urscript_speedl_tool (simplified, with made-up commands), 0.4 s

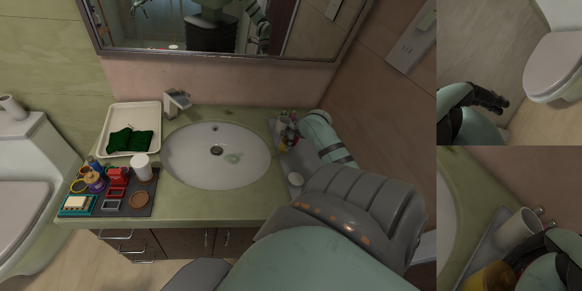R 312 538 517, 0 100 0, 15 0 99, 38, tips 13 14 104, 17 65 105, 3 64 105. L -487 463 -67, 0 100 0, 97 0 -24, 81, tips 13 10 103, 18 -89 104, 3 -90 105. Base. Head -46 45. Camera 601, 5 75 66, 100 -7 0

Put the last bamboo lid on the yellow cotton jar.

right: speedl(in_tool([0.002, -0.001, -0.004, 0.00, 0.00, 0.00]), a=5)
right: rq_move(129)
right: set_thumb([0.000, -0.027, 0.004])
right: set_index([-0.001, 0.020, 0.001])
right: set_middle([-0.001, 0.010, 0.001])
left: speedl(in_tool([-0.001, 0.000, 0.000, 0.00, 0.00, 0.00]), a=5)
left: rq_move(0)
left: set_thumb([0.000, 0.000, 0.000])
left: set_index([0.000, 0.000, 0.000])
left: set_middle([0.000, 0.000, 0.000])
set_base([0.000, 0.000, 0.000])
set_head([0.00, 0.00])
